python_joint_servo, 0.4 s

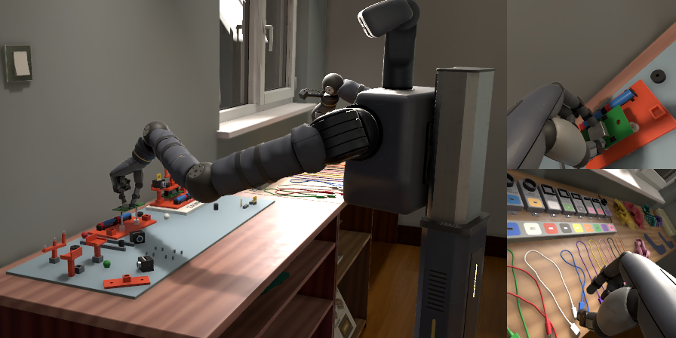R joints 64 66 -45 93 47 -92 49, 572 -498 211, -4 -8 -100, 81 -59 1, 13, tips 15 27 124, 15 66 126, 7 44 74, -10 40 66, -22 39 60. L joints 63 21 -43 61 25 -79 34, 735 247 94, -5 8 -100, -98 -22 3, 8, tips 15 -31 124, 16 -62 125, 6 -45 63, -10 -42 57, -22 -42 51. Torso joints 609. Base. Camera -587 1343 551, 61 -77 -21, -78 -62 2
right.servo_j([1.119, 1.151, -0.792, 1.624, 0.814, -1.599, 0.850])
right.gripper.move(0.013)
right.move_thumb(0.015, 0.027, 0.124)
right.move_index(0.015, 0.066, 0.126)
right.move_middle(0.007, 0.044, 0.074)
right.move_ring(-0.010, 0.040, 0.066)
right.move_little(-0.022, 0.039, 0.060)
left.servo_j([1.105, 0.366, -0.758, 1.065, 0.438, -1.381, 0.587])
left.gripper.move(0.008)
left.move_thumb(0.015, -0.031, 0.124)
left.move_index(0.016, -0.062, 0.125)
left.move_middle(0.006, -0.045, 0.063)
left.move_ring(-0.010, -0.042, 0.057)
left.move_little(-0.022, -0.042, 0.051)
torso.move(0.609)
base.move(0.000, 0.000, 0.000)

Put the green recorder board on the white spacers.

right.gripper.move(0.012)
right.move_middle(0.006, 0.044, 0.074)
right.move_little(-0.021, 0.039, 0.060)
left.servo_j([1.094, 0.370, -0.762, 1.087, 0.420, -1.377, 0.610])
left.gripper.move(0.000)
left.move_thumb(0.017, -0.049, 0.118)
left.move_index(0.019, -0.044, 0.118)
left.move_ring(-0.010, -0.043, 0.057)
left.move_little(-0.022, -0.041, 0.052)
base.move(0.000, 0.000, -0.001)
